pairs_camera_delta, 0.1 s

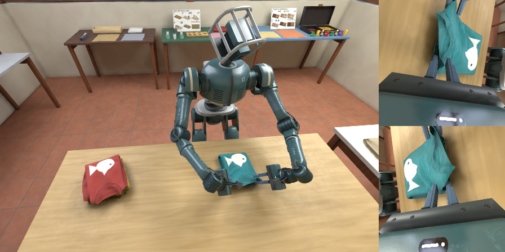R 199 276 859, 52 24 82, 12 93 -35, 20. L 339 267 870, -62 33 71, -12 -93 34, 20. Base. Camera 842, 1 -72 -70

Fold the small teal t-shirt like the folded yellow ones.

R: position x=-4 y=+10 z=-12 rotation rx=-3.8 ry=+0.4 rz=-0.5 grip=+3 | L: position x=+8 y=+8 z=-10 rotation rx=-4.0 ry=+0.1 rz=-0.2 grip=+3 | base forward=+0 left=+0 turn_left=+0.0
